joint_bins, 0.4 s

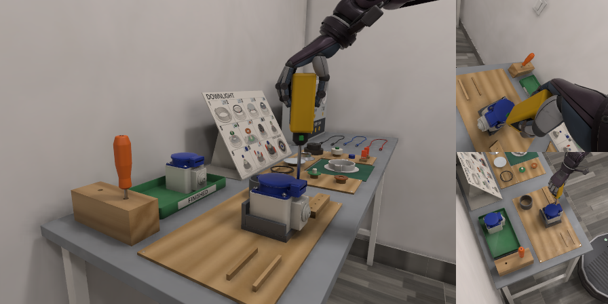R joints 55 129 -56 127 109 -44 -3, 291 -420 254, 0 -4 -100, 100 9 0, 37, tips 12 15 104, 17 64 105, 3 65 105, -11 66 102, -23 60 92. Torso joints 645. Base. Camera 268 138 283, 28 -93 -23, -96 -29 0

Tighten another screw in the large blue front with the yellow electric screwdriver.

128 128 128 128 128 128 128 69 128 128 128 128 128 128 128 128 128 128 128 128 128 128 128 128 128 128 128
